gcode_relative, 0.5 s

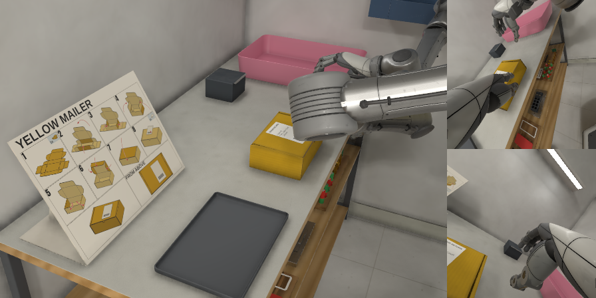R 544 -317 958, 57 -14 -81, 78 -21 59, 62, tips 12 12 134, 25 90 136, 6 91 136, -11 91 131. L 395 -60 891, -7 6 -100, -72 68 9, 40, tips 30 -104 101, 29 -155 105, 5 -165 110, -19 -156 106. Base. Camera 354 1014 1512, 31 -80 -52, -93 -37 2

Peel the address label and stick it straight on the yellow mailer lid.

T1 G91 G1 X0.1 Y0.3 Z0.1 A0.0 B0.0 C0.0 S62.4
T2 G91 G1 X55.3 Y67.7 Z32.9 A-0.3 B-0.2 C-4.3 S40.1
T2 M100 (ring) 0.3 -1.0 -0.5
